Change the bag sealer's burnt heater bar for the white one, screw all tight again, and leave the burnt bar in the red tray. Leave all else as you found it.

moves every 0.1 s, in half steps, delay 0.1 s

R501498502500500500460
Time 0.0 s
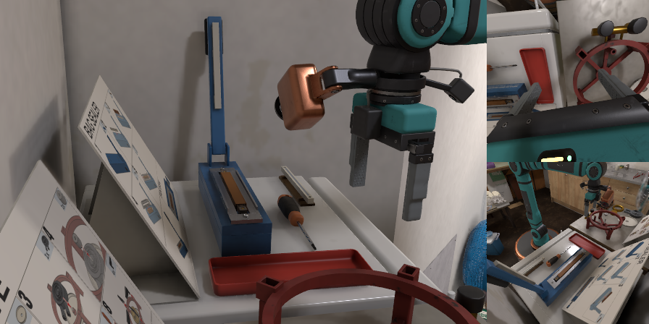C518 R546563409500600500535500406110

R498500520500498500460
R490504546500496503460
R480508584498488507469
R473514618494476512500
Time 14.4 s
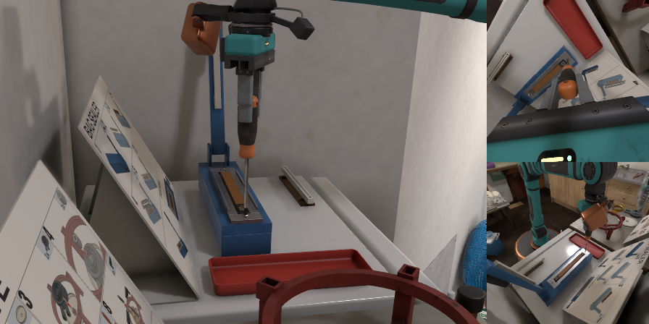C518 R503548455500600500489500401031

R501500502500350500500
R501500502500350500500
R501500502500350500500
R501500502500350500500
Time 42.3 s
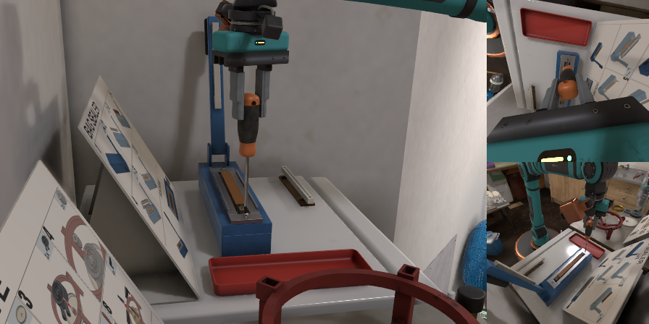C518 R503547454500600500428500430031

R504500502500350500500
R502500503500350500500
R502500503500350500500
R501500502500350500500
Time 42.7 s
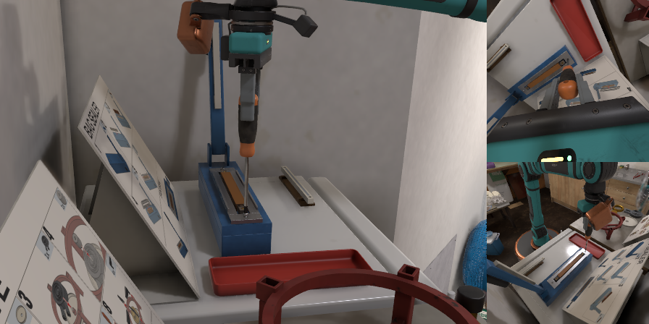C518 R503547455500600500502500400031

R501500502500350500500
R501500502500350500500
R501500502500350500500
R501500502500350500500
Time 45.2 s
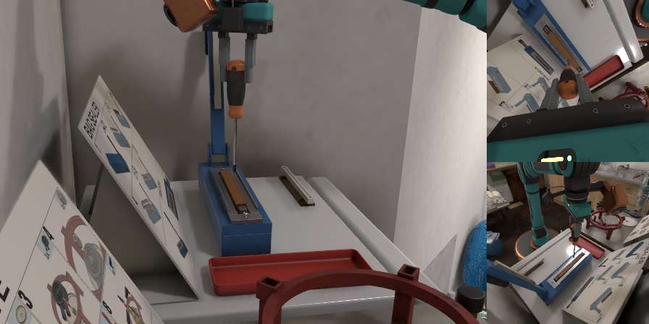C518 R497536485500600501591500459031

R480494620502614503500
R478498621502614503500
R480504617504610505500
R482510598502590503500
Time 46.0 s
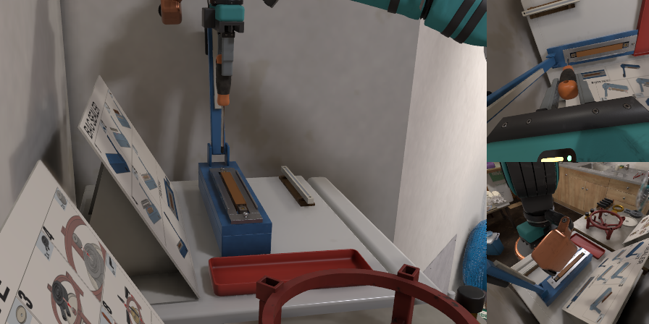C518 R491539514499600503521503402031

R503504500
hold
hold
R503496498
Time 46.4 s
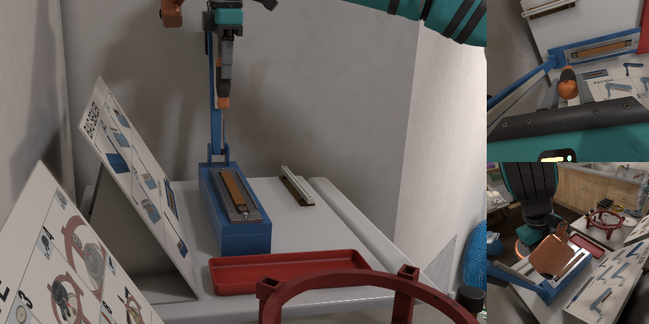C518 R491540514499600503520503402031

hold
hold
hold
hold
R503496498
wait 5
R504514499501504502500
R504532499501506502500
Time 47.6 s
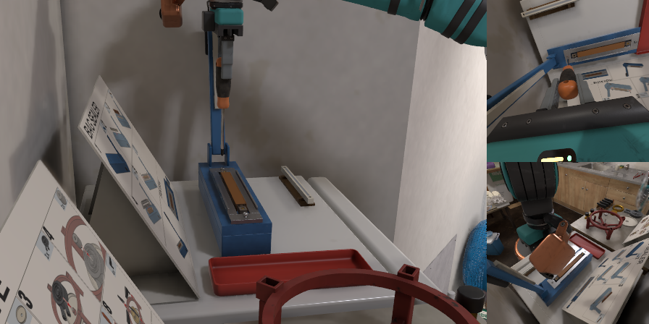C518 R491540514499600503520503402031

R504538499
R504532499
R503522500
R502516499
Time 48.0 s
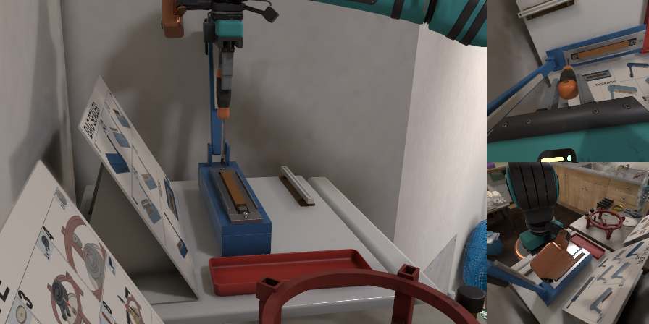C518 R491546514499600503518503402031

R503510498
hold
hold
hold
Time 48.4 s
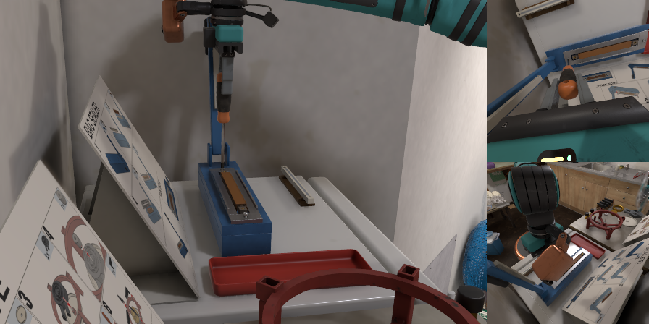C518 R491548514499600504518504402031

hold
R501500502500456497500
R501500502499412496500
R501500502501372494500
R500500500501360494500
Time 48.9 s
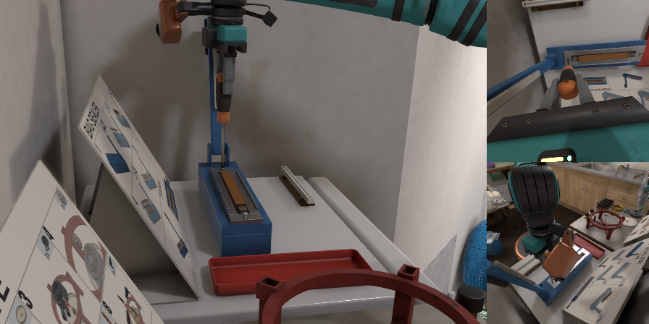C518 R491548514499600503551503414031

R500500500501354494500
R500500500501354494500
R500500500501354494500
R500500500501354494500
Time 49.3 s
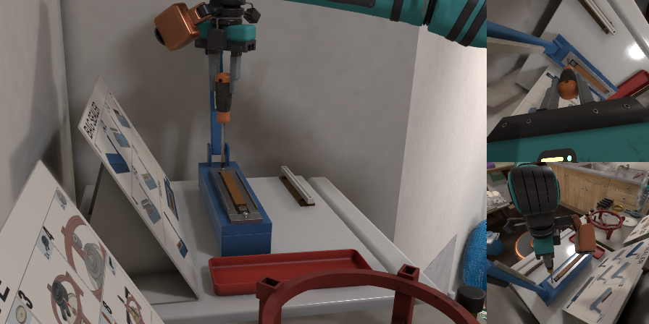C518 R491548514499600503597502477031

R500500497501354494500
R500500497501354494500
R500500497501354494500
R500498497501360494500
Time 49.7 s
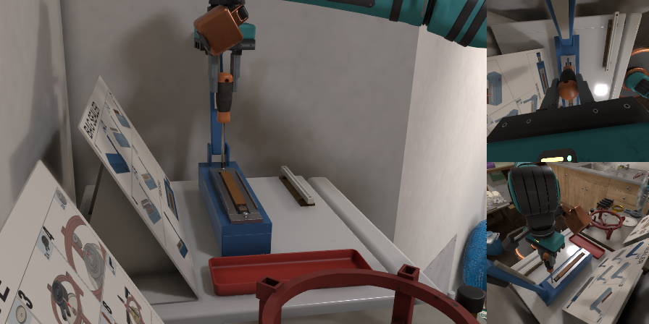C518 R490548514499600504584499554031

R500492497502392496500
R500486497500440497500
R503486498500514500500
R504486499498578504500
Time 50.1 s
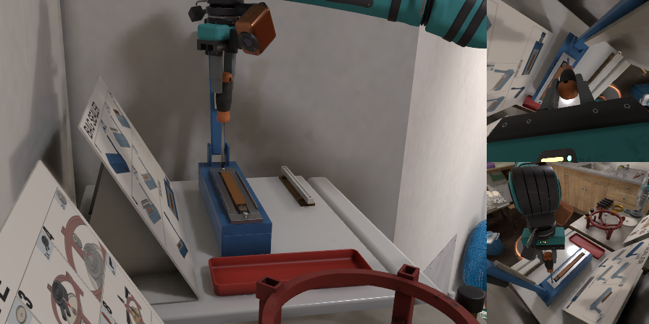C518 R490547514500600503554497584031

R506492501499622506500
R506496501499640506500
R506496501499644506500
R504496499498646507500
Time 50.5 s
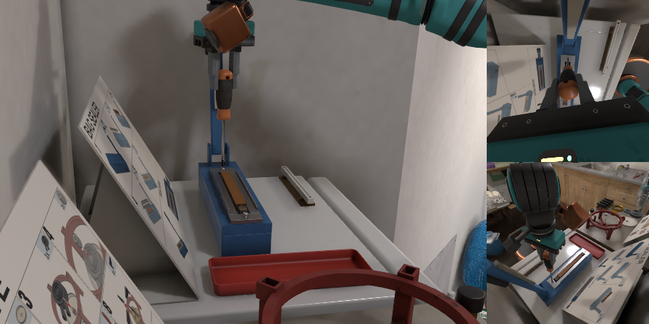C518 R490546514500600503596499529031

R504496499498646507500
R506496498498646507500
R506496498499646506500
R506496498499646506500
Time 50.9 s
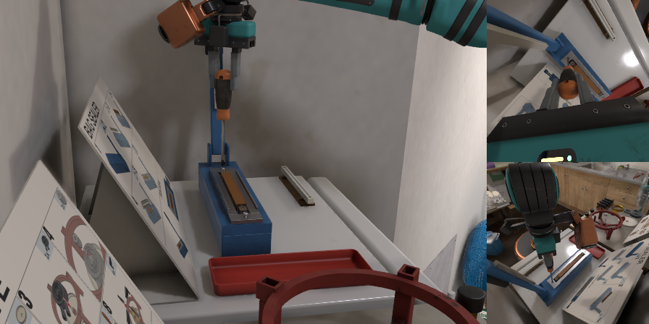C518 R491546514499600503587502451031

R505496496499648506500
R505496496499648506500
R505496496499648506500
R503498498499646506500
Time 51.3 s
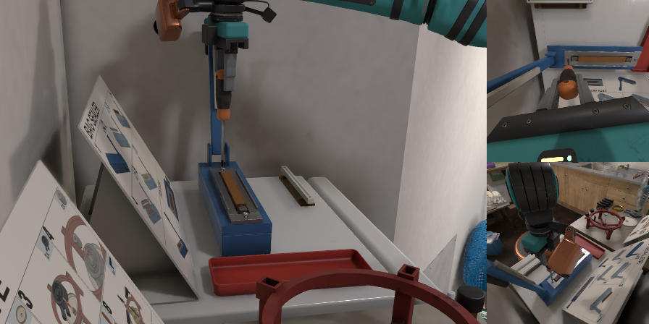C518 R491546514499600503523503403031

R502498496499646506500
R502502496500622503500
R502508496500584503500
R503510498500544500500
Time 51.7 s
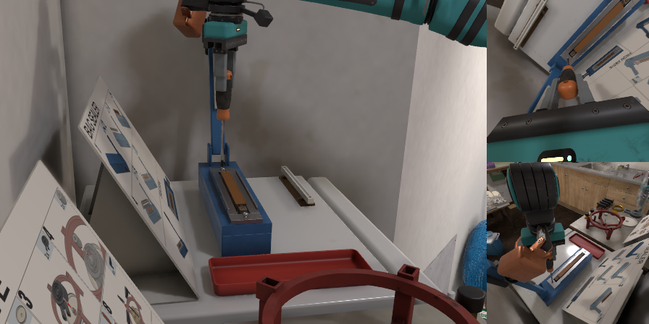C518 R491547513499600503454502411031

hold
hold
hold
hold
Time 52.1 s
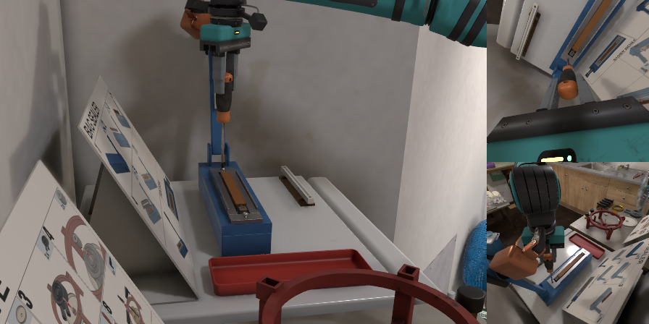C518 R491548513499600504448503415031

R503500500500454497500
R503500500500410497500
R504500502501370494500
R504500502501356494500
R501500502501352494500
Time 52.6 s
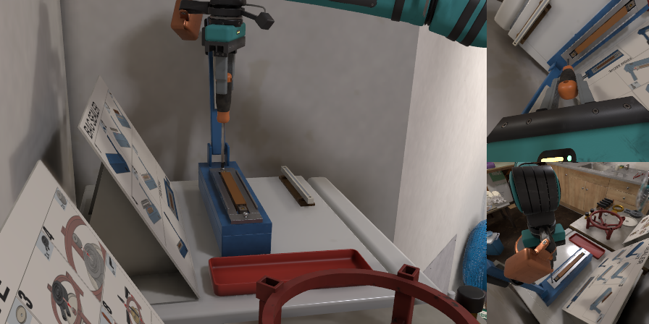C518 R491548514499600504491504400031

R501500502501350494500
R501500502501350494500
R501500502501350494500
R500500500501352494500
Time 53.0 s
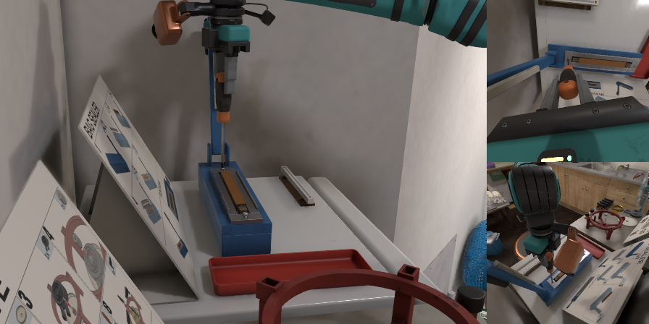C518 R491548514499600504566503425031

R500500500501352494500
R499500498501352494500
R499500498501350494500
R499500498501350494500
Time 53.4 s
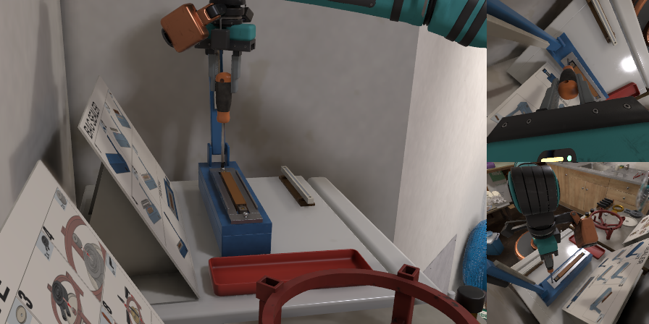C518 R491547514499600504600501497031

R500500497501350494500
R500500497501352494500
R502496496502376496500
R500488497500414497500
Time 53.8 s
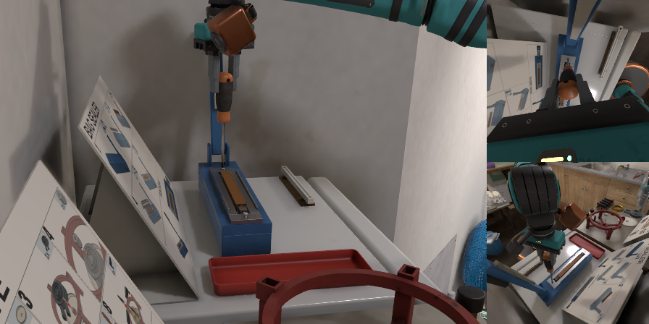C518 R490547514499600504571498571031

R502486499500482500500
R503486500498552501500
R506490501498608504500
R506494501498636504500
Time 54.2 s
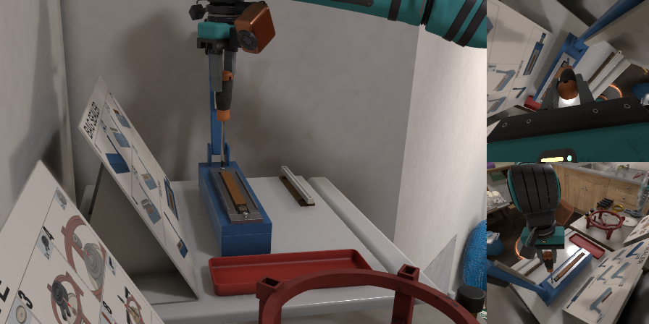C518 R490546514499600503565498576031

R504496499499644506500
R504496499499646506500
R506496498499646506500
R506496498498646507500
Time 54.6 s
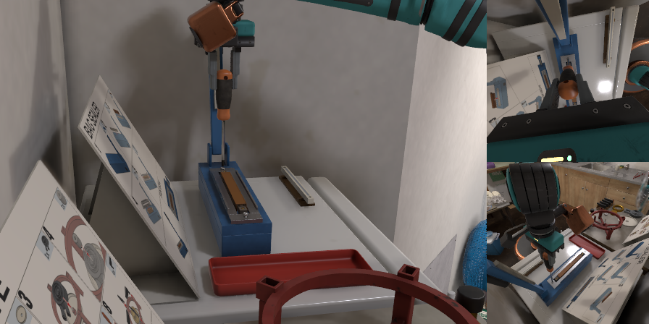C518 R490546514500600503600500508031

R507496499499646506500
R506496498499648506500
R506496498499648506500
R505496496499648506500
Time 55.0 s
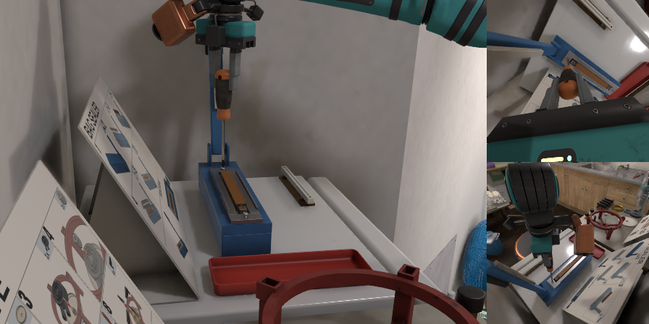C518 R491546514500600503574502433031

R505496496499646506500
R505496496499646506500
R502498496501646504500
R502498496501636504500
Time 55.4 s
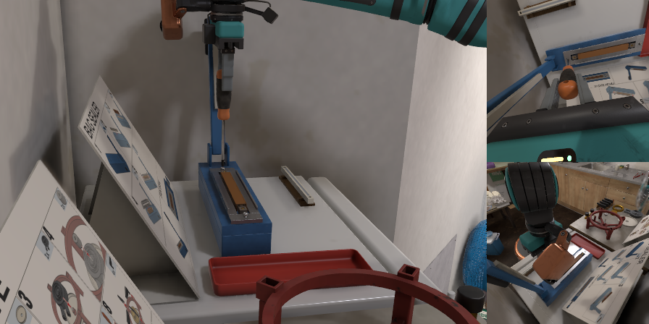C518 R491546514499600502502503400031

R502506496500600503500
R503510498500560503500
hold
R503504498500510500500
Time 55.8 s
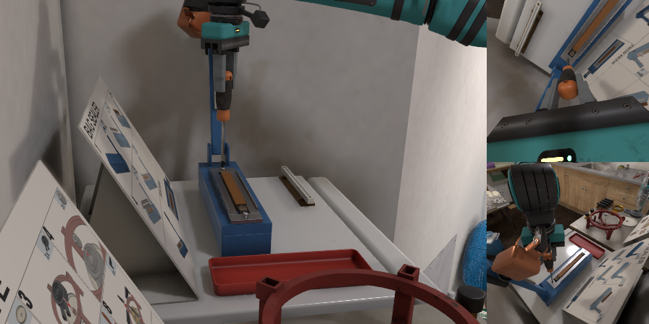C518 R491547514499600503450502414031

hold
R502500499
hold
hold
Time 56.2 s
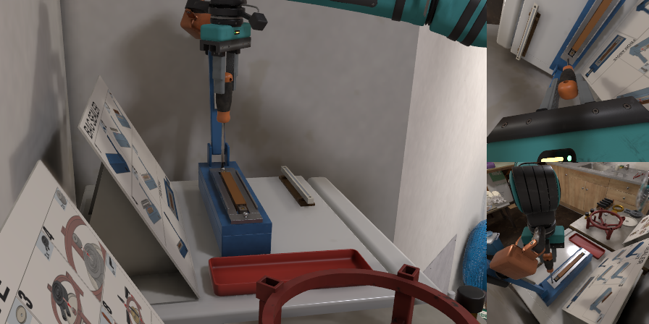C518 R491548513499600504447503415031

R503500500499466498500
R503500500500422497500
R503500500501382494500
R503500500501360494500
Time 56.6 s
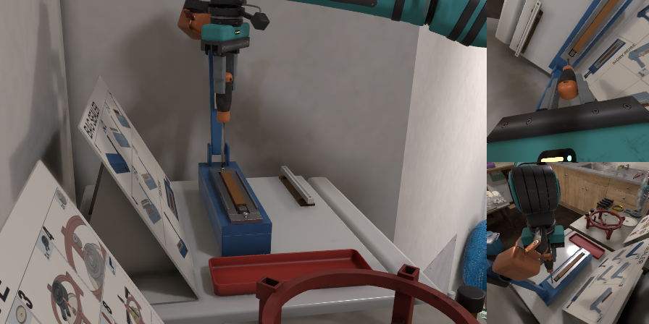C518 R491547514499600503467503406031

R501500502501354494500
R501500502501352494500
R501500502501352494500
R501500502501350494500
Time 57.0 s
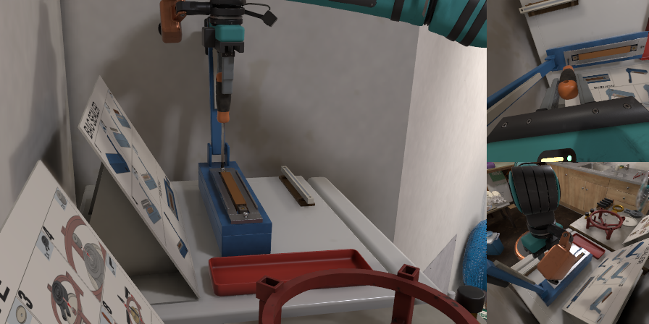C518 R491547514499600504544504410031

R500500500501350494500
R500500500501350494500
R500500500501352494500
R500500500501352494500
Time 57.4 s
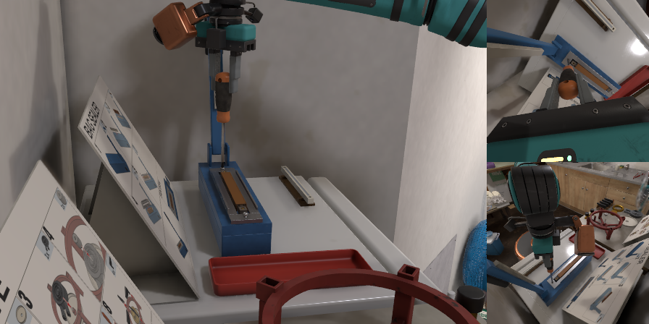C518 R491547514499600504596502471031

R499500498501352494500
R500500497501350494500
R499500496501350494500
R502498496501366494500
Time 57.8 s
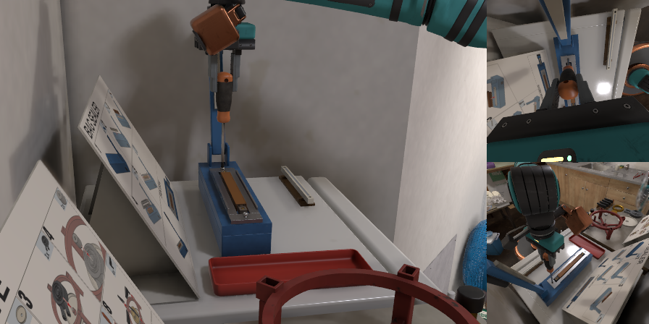C518 R490547514499600504587499550031

R500490497499402496500
R502486499499460498500
R504486499498532501500
R506488501498592504500
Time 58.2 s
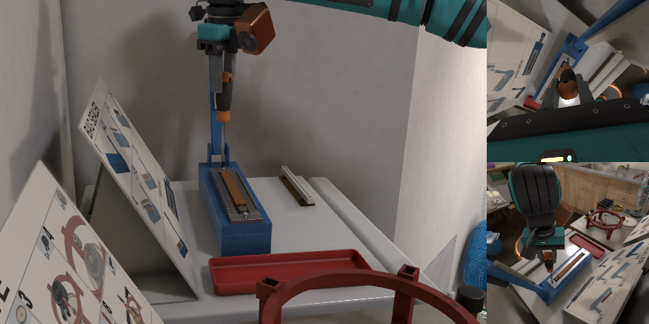C518 R490547514500600503553498585031

R506492501499628506500
R504496499499642506500
R504496499499646506500
R504496499499646506500
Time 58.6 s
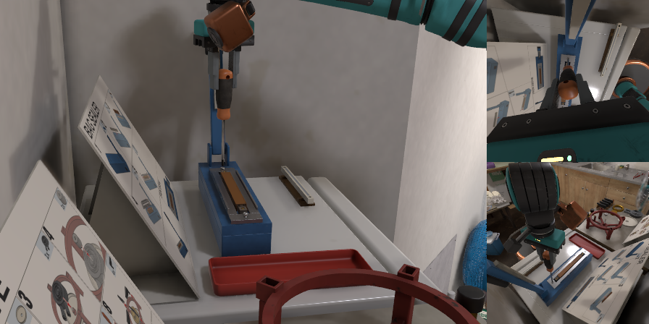C518 R490546514500600503594499533031

R506496501499646506500
R507496499499646506500
R506498498499648506500
R505496496499648506500
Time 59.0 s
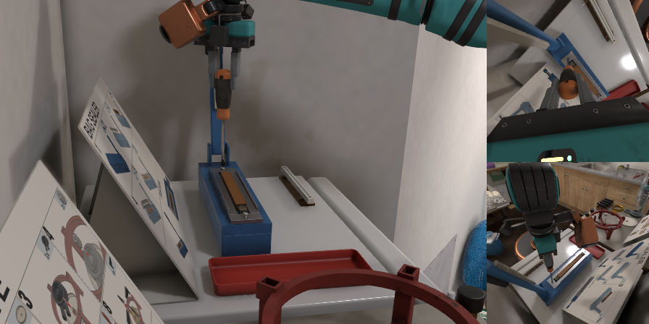C518 R491546514500600503589502455031

R505496496499648506500
R505496496499646506500
R505496496499646506500
R505496496499646506500
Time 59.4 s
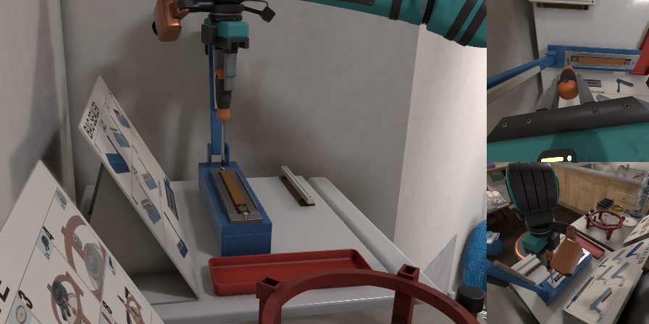C518 R491546514500600503528503404031

R502498496499642506500
R502504496501612504500
R503510498500572503500
R503510498500534500500
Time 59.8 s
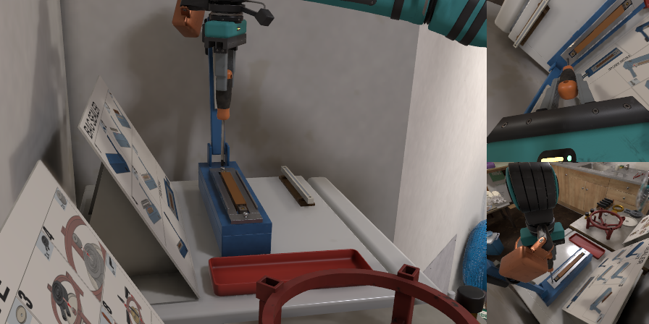C518 R491546514499600503456502410031

R504506499500514500500
hold
hold
R502500499
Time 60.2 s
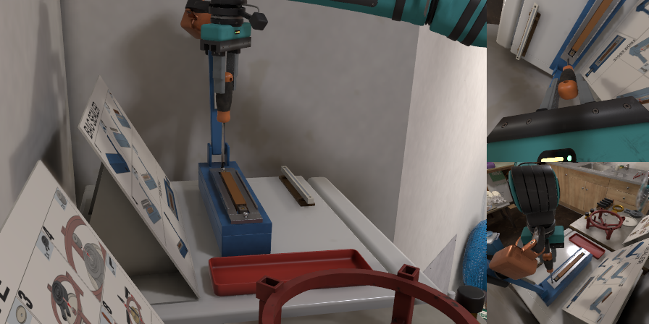C518 R491547514499600504447502415031

hold
R502500499500478497500
R503500500500436497500
R503500500502392496500
